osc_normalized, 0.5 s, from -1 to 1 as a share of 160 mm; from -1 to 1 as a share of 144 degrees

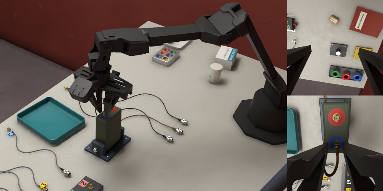R 424 -103 955, -1 0 -100, -100 3 1, 19. L 397 470 1119, -3 -7 -100, 1 100 -7, 66. Camera -73 715 1734, 34 -72 -60, -88 -47 6

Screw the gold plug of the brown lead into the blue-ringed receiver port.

[-0.015, 0.000, 0.000, 0.002, 0.004, 0.181, 0.42, 0.000, 0.000, 0.000, 0.000, 0.000, 0.000, -1.00]
